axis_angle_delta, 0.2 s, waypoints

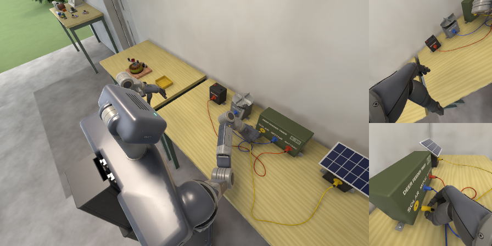R 636 -70 51, 64 -2 -77, -3 -100 0, 2, tips 15 35 124, 16 59 125, 7 45 63, -10 43 56, -22 41 51. L 287 394 230, 0 0 -100, -100 0 0, 96, tips 15 12 123, 21 -106 124, 4 -106 125, -13 -107 122, -28 -104 102. Base. Camera 19 -343 925, 32 55 -77, 78 -61 -12

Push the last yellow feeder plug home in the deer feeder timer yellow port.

right position: 0.3 -0.2 0.2; rotation: -0.02 -0.22 -0.98 2.0; gripper: 0.0; thumb: 0.1 1.5 -0.5; index: 0.3 -1.6 -0.6; middle: 0.0 -0.1 0.0; ring: 0.0 -0.1 0.0; little: 0.1 -0.1 0.1
left position: -0.1 -0.1 0.0; rotation: 0.53 -0.78 0.34 0.1
base: 0.0 0.0 0.1
